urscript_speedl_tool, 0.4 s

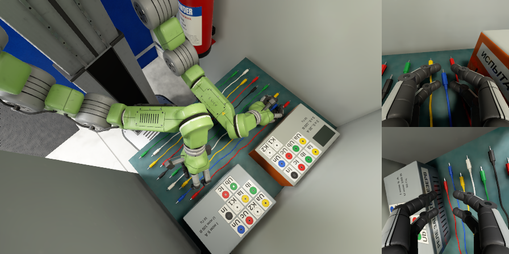R -23 633 19, -2 86 -50, -47 43 77, 28, tips 18 -22 147, 18 22 146, -18 22 146, -18 -22 146. L 309 714 311, 74 47 49, 55 0 -83, 17, tips 18 17 146, 18 -16 147, -18 -16 147, -18 17 146. Base. Camera 746, -6 95 30, 100 6 0

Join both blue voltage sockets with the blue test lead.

speedl(in_tool([0.000, 0.000, 0.000, 0.00, 0.00, 0.00]), a=5) # right
rq_move(199) # right
set_thumb([0.000, 0.000, 0.000]) # right
set_index([0.000, 0.000, 0.000]) # right
set_middle([0.000, 0.000, 0.000]) # right
set_ring([0.000, 0.000, 0.000]) # right
speedl(in_tool([-0.015, 0.000, 0.007, 0.00, 0.00, 0.00]), a=5) # left
rq_move(255) # left
set_thumb([0.000, -0.025, -0.009]) # left
set_index([0.000, 0.039, -0.016]) # left
set_middle([0.000, 0.039, -0.015]) # left
set_ring([0.000, -0.034, -0.014]) # left
set_base([0.000, 0.000, 0.000])
